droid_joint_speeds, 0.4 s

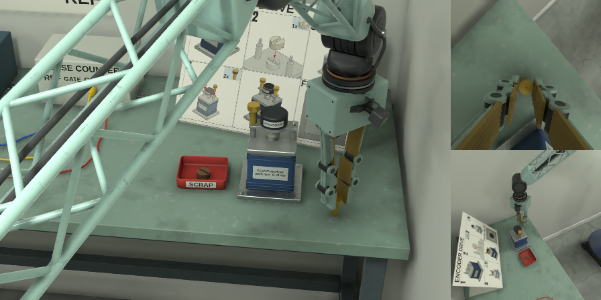R joints 22 71 57 0 52 -62, 986 -377 53, 0 0 -100, -64 77 0, 23. Torso joints 250. Base. Camera -159 -307 909, 82 10 -56, 12 -99 0

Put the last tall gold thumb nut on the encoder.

[0.00, -0.03, 0.02, 0.00, 0.01, -0.07, 1.00, 0.000, 0.000, 0.000, 0.000]
